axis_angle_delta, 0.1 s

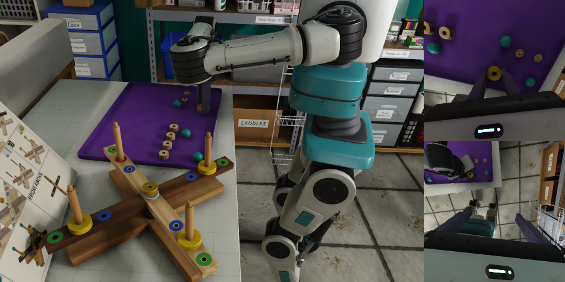R 277 -128 347, 0 0 -100, 0 -100 0, 128. L 404 50 19, 0 0 -100, 55 -83 0, 41. Base. Camera 102 991 568, 22 -79 -57, -95 -29 3

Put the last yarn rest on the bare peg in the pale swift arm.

right position: 0.0 0.0 0.0
left position: 0.0 0.1 0.4; gripper: 0.1
base: 0.0 0.0 0.0
